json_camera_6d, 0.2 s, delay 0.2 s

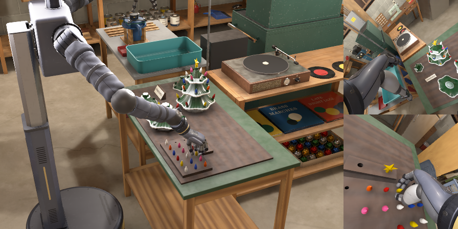R 111 172 2036, 0 86 52, 100 1 -3, 18, tips 15 30 125, 24 63 125, 6 63 125, -10 40 66, -22 39 59. L -142 -545 2316, 0 86 52, -94 19 -30, 96, tips 15 12 123, 21 -106 124, 4 -106 125, -13 -107 122, -28 -104 102. Base. Camera 2037, -1 -86 -52
{"right": {"position": [0.111, 0.172, 2.036], "rotation": [0.031, -0.515, 0.857, 0.999, 0.013, -0.029], "gripper": 0.018, "thumb": [0.015, 0.030, 0.125], "index": [0.024, 0.063, 0.125], "middle": [0.006, 0.063, 0.125], "ring": [-0.010, 0.040, 0.066], "little": [-0.022, 0.039, 0.059]}, "left": {"position": [-0.142, -0.545, 2.316], "rotation": [0.354, 0.481, -0.802, -0.935, 0.186, -0.301], "gripper": 0.096, "thumb": [0.015, 0.012, 0.123], "index": [0.021, -0.106, 0.124], "middle": [0.004, -0.106, 0.125], "ring": [-0.013, -0.107, 0.122], "little": [-0.028, -0.104, 0.102]}, "base": [0.000, 0.000, 0.000]}

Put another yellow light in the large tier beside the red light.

{"right": {"position": [0.111, 0.172, 2.036], "rotation": [0.032, -0.514, 0.857, 0.999, 0.012, -0.030], "gripper": 0.009, "thumb": [0.015, 0.036, 0.125], "index": [0.024, 0.059, 0.125], "middle": [0.006, 0.059, 0.125], "ring": [-0.010, 0.040, 0.066], "little": [-0.021, 0.039, 0.059]}, "left": {"position": [-0.142, -0.545, 2.315], "rotation": [0.354, 0.481, -0.802, -0.935, 0.187, -0.300], "gripper": 0.096, "thumb": [0.015, 0.012, 0.123], "index": [0.021, -0.106, 0.124], "middle": [0.004, -0.106, 0.125], "ring": [-0.013, -0.107, 0.122], "little": [-0.028, -0.104, 0.102]}, "base": [0.000, 0.000, 0.000]}
